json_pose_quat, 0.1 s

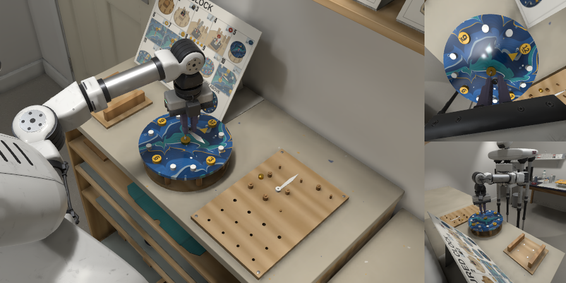R 771 148 110, 0 0 -100, 82 -57 0, 12. Base. Camera 23 -420 1020, 58 39 -72, 57 -82 2
{"arm": {"position": [0.771, 0.148, 0.110], "rotation": [0.002, 0.886, 0.465, -0.002], "gripper": 0.012}, "base": [0.000, 0.000, 0.000]}

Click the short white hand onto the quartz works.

{"arm": {"position": [0.767, 0.159, 0.109], "rotation": [0.000, 0.886, 0.465, -0.002], "gripper": 0.000}}
